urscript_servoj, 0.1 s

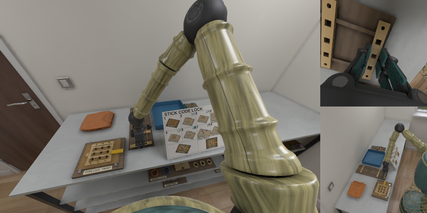R joints 132 5 30 121 -58 -30 -15, 584 -14 872, 0 0 -100, -100 4 0, 21. Torso joints 637. Base. Camera 135 -24 1501, 77 -21 -60, -27 -96 0
servoj([2.3036, 0.0895, 0.5282, 2.1049, -1.0169, -0.5238, -0.2684])
rq_move(207)
set_torso([0.637])
set_base([0.000, 0.000, 0.0000])

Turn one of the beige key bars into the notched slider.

servoj([2.3353, 0.1036, 0.5513, 2.1086, -0.9766, -0.5566, -0.2337])
rq_move(255)
